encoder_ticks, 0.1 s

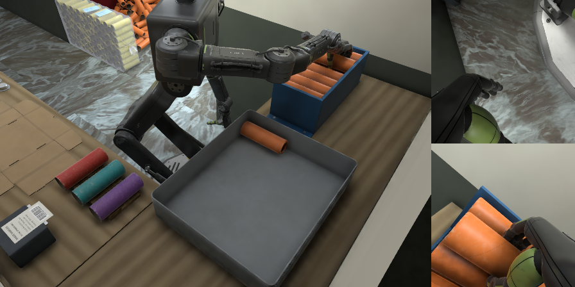R joints 85 -8 -93 53 88 -33 -4, 567 233 938, 16 21 -96, 41 88 26, 52, tips 15 13 124, 21 79 125, 4 80 125, -13 80 122, -28 79 109. L joints -7 16 -25 28 10 -25 15, 37 344 354, -68 15 -72, -73 -9 67, 96, tips 15 12 123, 21 -106 124, 4 -106 125, -13 -107 122, -28 -104 102. Torso joints 401. Base. Camera 374 -1051 1685, -17 68 -71, 97 23 -1
3010,1957,988,2655,3047,1677,1998,52,15,13,124,21,79,125,4,80,125,-13,80,122,-28,79,109,1964,2225,1767,2367,2165,1768,2218,96,15,12,123,21,-106,124,4,-106,125,-13,-107,122,-28,-104,102,401,0,0,2048

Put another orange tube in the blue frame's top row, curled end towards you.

2997,1945,993,2629,3052,1682,1975,63,15,6,124,21,87,125,4,86,125,-13,87,122,-28,87,109,1964,2225,1767,2366,2165,1768,2218,96,15,12,123,21,-106,124,4,-106,125,-13,-107,122,-28,-104,102,401,0,0,2048
